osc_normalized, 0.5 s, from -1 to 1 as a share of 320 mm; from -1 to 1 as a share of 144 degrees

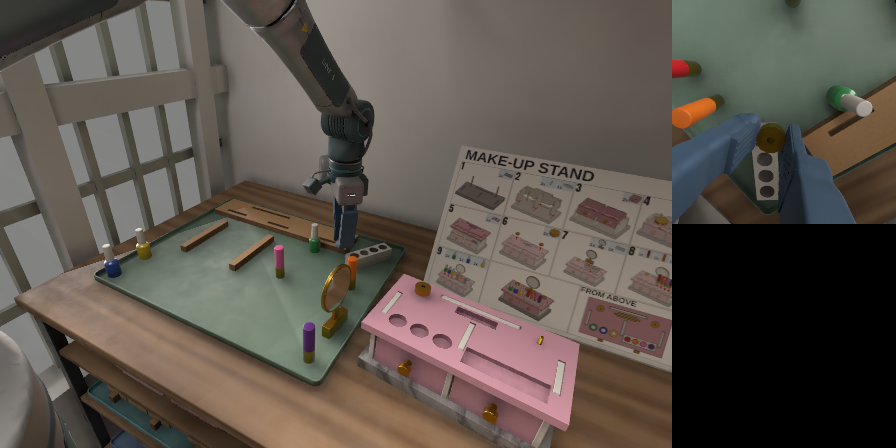R 705 -46 72, 1 0 -100, 73 68 0, 24. Base. Camera 111 -376 483, 75 44 -49, 52 -85 4

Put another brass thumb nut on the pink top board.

[-0.109, -0.339, 0.151, 0.000, 0.000, 0.320, 0.99, 0.000, 0.000, 0.000]
